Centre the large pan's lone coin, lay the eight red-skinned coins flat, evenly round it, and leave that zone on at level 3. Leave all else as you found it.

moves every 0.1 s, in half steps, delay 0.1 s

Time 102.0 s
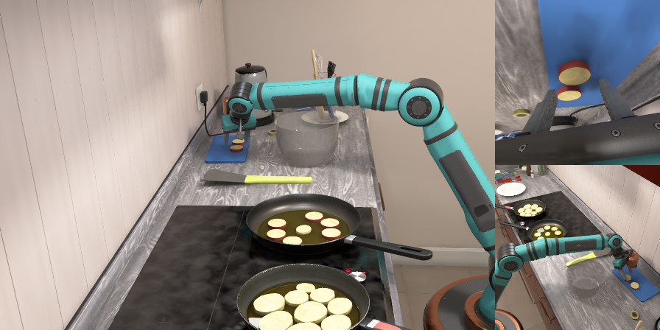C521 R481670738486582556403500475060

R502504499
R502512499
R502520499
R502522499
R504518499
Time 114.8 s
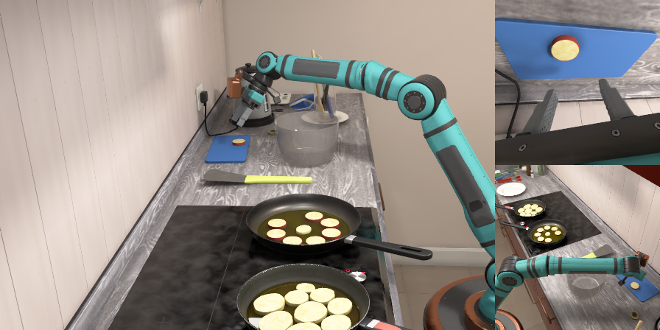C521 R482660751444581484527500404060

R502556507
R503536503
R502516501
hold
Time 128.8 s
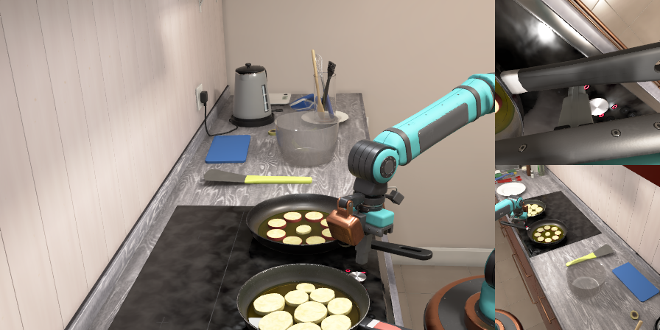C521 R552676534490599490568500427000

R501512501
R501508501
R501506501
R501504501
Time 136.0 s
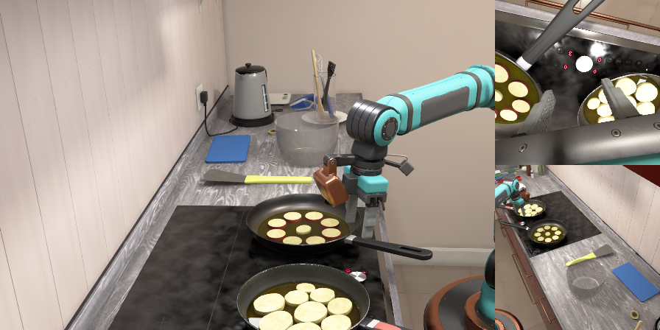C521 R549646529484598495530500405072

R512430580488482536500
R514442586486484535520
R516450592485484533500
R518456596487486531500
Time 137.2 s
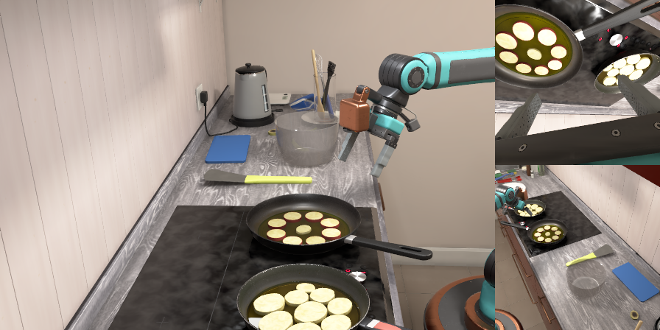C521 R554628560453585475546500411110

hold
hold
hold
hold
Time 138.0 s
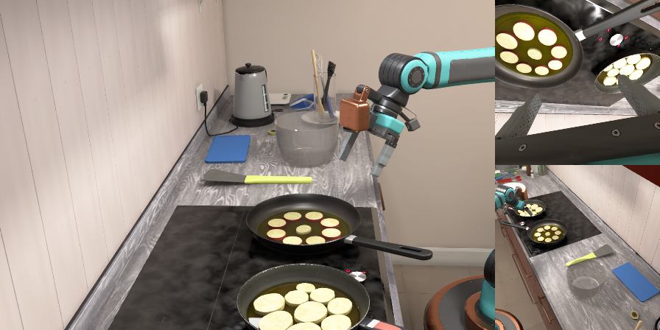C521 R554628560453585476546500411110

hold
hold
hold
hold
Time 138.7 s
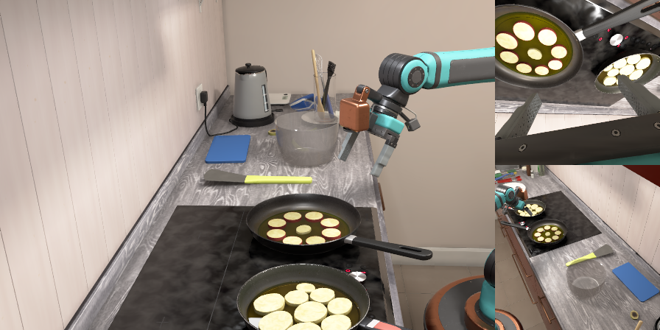C521 R554628560453585476546500411110

done
